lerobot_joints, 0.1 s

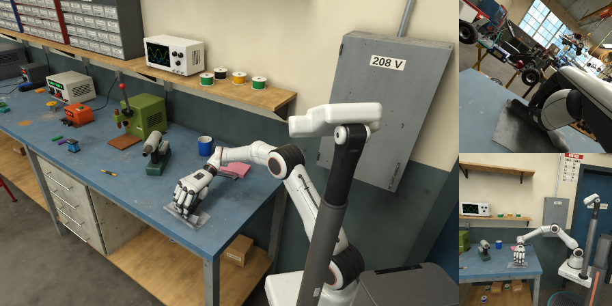R joints -26 43 78 27 108 -159, 469 449 937, -30 36 -88, -58 67 47, 0, tips 22 63 173, 29 79 177, 6 76 176, -18 75 172, -39 78 155. Torso joints 463. Camera -478 451 1824, 84 -15 -53, -17 -99 2
{"j1.pos": -25.9, "j2.pos": 43.2, "j3.pos": 77.8, "j4.pos": 26.9, "j5.pos": 107.7, "j6.pos": -158.6, "grip.pos": 0, "thumb_x.pos": 21.6, "thumb_y.pos": 62.9, "thumb_z.pos": 173.3, "index_x.pos": 29.3, "index_y.pos": 79.5, "index_z.pos": 177.2, "middle_x.pos": 6.2, "middle_y.pos": 76.0, "middle_z.pos": 176.1, "ring_x.pos": -17.9, "ring_y.pos": 74.8, "ring_z.pos": 172.4, "little_x.pos": -39.3, "little_y.pos": 78.1, "little_z.pos": 155.4, "t1.pos": 463.2}

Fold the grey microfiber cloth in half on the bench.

{"j1.pos": -26.6, "j2.pos": 41.6, "j3.pos": 77.6, "j4.pos": 25.8, "j5.pos": 106.3, "j6.pos": -155.8, "grip.pos": 0, "thumb_x.pos": 24.6, "thumb_y.pos": 83.1, "thumb_z.pos": 164.4, "index_x.pos": 28.5, "index_y.pos": 65.1, "index_z.pos": 172.0, "middle_x.pos": 6.6, "middle_y.pos": 71.3, "middle_z.pos": 174.1, "ring_x.pos": -17.9, "ring_y.pos": 74.8, "ring_z.pos": 172.5, "little_x.pos": -39.3, "little_y.pos": 78.1, "little_z.pos": 155.4, "t1.pos": 463.2}
